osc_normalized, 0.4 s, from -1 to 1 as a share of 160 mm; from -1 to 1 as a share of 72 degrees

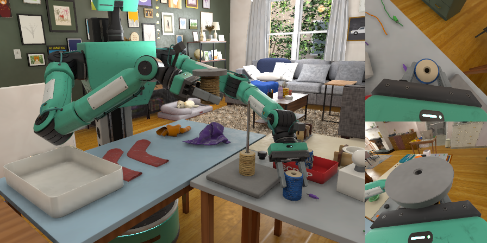R 776 48 959, 66 65 -38, 70 -71 0, 52. L 888 247 694, 58 -33 -75, -51 -86 -1, 52. Base. Camera 1381 -404 1098, -84 47 -26, 50 87 -3

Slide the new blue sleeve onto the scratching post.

[0.000, 0.000, 0.000, 0.000, 0.000, 0.000, 0.24, -0.009, 0.006, 0.152, 0.000, 0.000, 0.000, 0.24, 0.000, 0.000, 0.000]
